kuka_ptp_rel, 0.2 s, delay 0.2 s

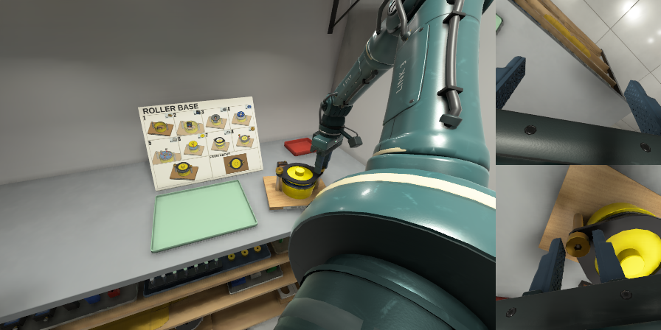R joints -18 136 -49 91 -17 44 136, 268 -627 112, 0 0 -100, 9 100 0, 32. L joints 104 25 -70 89 -77 115 -111, 442 98 324, 0 0 -100, 0 100 0, 110. Torso joints 349. Base. Head -48 35. Camera 88 -65 495, 55 -61 -57, -74 -67 0

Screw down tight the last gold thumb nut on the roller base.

R: PTP_REL {A1 3.17, A2 -1.94, A3 0.72, A4 0.06, A5 -5.84, A6 0.95, A7 -12.03}
L: PTP_REL {A1 0.03, A2 -0.01, A3 0.01, A4 0.06, A5 0.03, A6 0.01, A7 0.08}
